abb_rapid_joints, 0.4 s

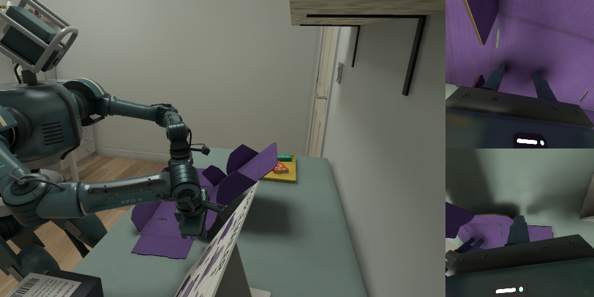R joints 75 29 -66 55 92 -83 20, 619 -182 42, 6 42 -91, 4 -91 -42, 0. L joints 75 26 -79 94 70 -93 69, 491 85 16, 12 1 -99, 6 -100 0, 60. Torso joints 314. Base. Camera 789 -811 523, -18 92 -35, 98 19 2
T_ROB_R: MoveAbsJ [75.4,29.1,-66.3,54.6,91.6,-82.8,19.9], vmax, fine, tool0;
T_ROB_R: g_MoveTo 0.0;
T_ROB_L: MoveAbsJ [74.8,26.2,-78.6,94.1,70.2,-93.0,68.8], vmax, fine, tool0;
T_ROB_L: g_MoveTo 60.2;
Set_torso [314.4];
Set_base [0.0,0.0,0.0];

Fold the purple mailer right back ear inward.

T_ROB_R: MoveAbsJ [69.4,24.8,-59.6,46.3,99.1,-78.0,11.6], vmax, fine, tool0;
T_ROB_R: g_MoveTo 0.5;
T_ROB_L: MoveAbsJ [73.7,26.2,-79.4,93.4,69.5,-91.8,68.3], vmax, fine, tool0;
T_ROB_L: g_MoveTo 60.4;
Set_torso [313.6];
Set_base [0.0,-0.1,-0.1];
